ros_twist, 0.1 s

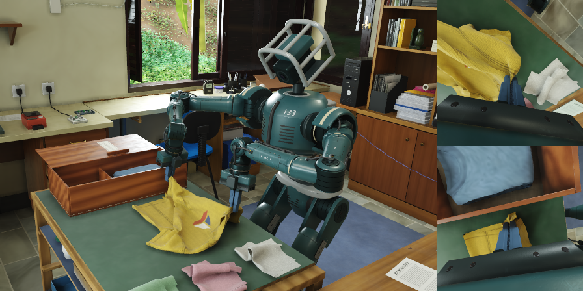R 464 -219 96, 2 -25 -97, -100 1 -2, 2. L 419 135 106, 16 6 -99, -34 94 1, 3. Base. Camera 1235 1148 764, -56 -76 -32, -81 58 3

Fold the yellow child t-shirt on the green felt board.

right_twist: {linear: {x: 0.002, y: 0.004, z: 0.021}, angular: {x: 0.00, y: 0.00, z: 0.00}}
right_gripper: {position: 0.005}
left_twist: {linear: {x: 0.000, y: 0.000, z: 0.000}, angular: {x: 0.00, y: 0.00, z: 0.00}}
left_gripper: {position: 0.002}
cmd_vel: {linear: {x: 0.000, y: 0.000}, angular: {z: 0.00}}
